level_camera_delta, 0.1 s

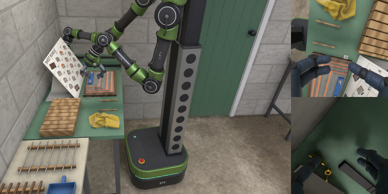R -582 754 1578, 4 100 7, 55 -8 83, 77, tips 0 -49 146, 12 45 146, -12 46 146. L -267 604 1073, 0 100 0, -96 -1 -27, 33, tips 0 25 129, 12 -24 131, -12 -24 130. Base. Camera 1583, 3 56 83, 100 -5 0

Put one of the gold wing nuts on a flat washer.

R509501521501500499498t500502500i500500500m500500500 L500500500500500500499t500500500i500500500m500500500 B500500500
